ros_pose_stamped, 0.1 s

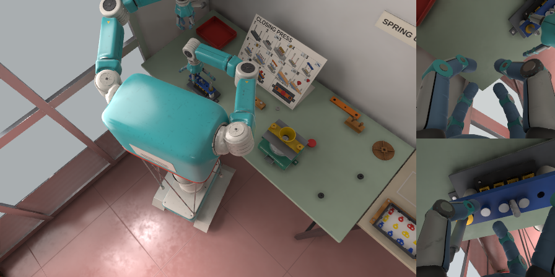R 403 100 99, 3 1 -100, -99 -14 -3, 28, tips 0 -19 123, 94 0 111, 0 22 123, -94 0 110. L 521 194 304, 0 0 -100, -34 -94 0, 32, tips 0 23 123, 23 0 123, 0 -22 123, -23 0 123. Base. Camera -307 -391 1258, 33 22 -92, 44 -90 -6
right_pose: {position: {x: 0.4028, y: 0.1004, z: 0.0991}, orientation: {x: -0.754, y: 0.656, z: -0.007, w: 0.012}}
right_gripper: {position: 0.0276}
right_thumb: {thumb_x: 0.0000, thumb_y: -0.0189, thumb_z: 0.1233}
right_index: {index_x: 0.0936, index_y: 0.0000, index_z: 0.1106}
right_middle: {middle_x: 0.0000, middle_y: 0.0221, middle_z: 0.1232}
right_ring: {ring_x: -0.0937, ring_y: 0.0000, ring_z: 0.1104}
left_pose: {position: {x: 0.5214, y: 0.1943, z: 0.3043}, orientation: {x: -0.985, y: 0.171, z: -0.001, w: 0.002}}
left_gripper: {position: 0.0318}
left_thumb: {thumb_x: 0.0000, thumb_y: 0.0229, thumb_z: 0.1230}
left_index: {index_x: 0.0229, index_y: 0.0000, index_z: 0.1228}
left_middle: {middle_x: 0.0000, middle_y: -0.0223, middle_z: 0.1234}
left_ring: {ring_x: -0.0228, ring_y: 0.0000, ring_z: 0.1233}
base: {forward: 0.0000, left: 0.0000, turn_left: 0.000}

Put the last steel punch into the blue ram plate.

right_pose: {position: {x: 0.4027, y: 0.1004, z: 0.1177}, orientation: {x: -0.754, y: 0.656, z: -0.007, w: 0.012}}
right_gripper: {position: 0.0253}
right_thumb: {thumb_x: 0.0000, thumb_y: -0.0191, thumb_z: 0.1232}
right_index: {index_x: 0.0959, index_y: 0.0000, index_z: 0.1089}
right_middle: {middle_x: 0.0000, middle_y: 0.0191, middle_z: 0.1232}
right_ring: {ring_x: -0.0951, ring_y: 0.0000, ring_z: 0.1087}
left_pose: {position: {x: 0.5213, y: 0.1943, z: 0.3042}, orientation: {x: -0.985, y: 0.171, z: -0.001, w: 0.002}}
left_gripper: {position: 0.0314}
left_thumb: {thumb_x: 0.0000, thumb_y: 0.0227, thumb_z: 0.1237}
left_index: {index_x: 0.0231, index_y: 0.0000, index_z: 0.1227}
left_middle: {middle_x: 0.0000, middle_y: -0.0224, middle_z: 0.1234}
left_ring: {ring_x: -0.0223, ring_y: 0.0000, ring_z: 0.1234}
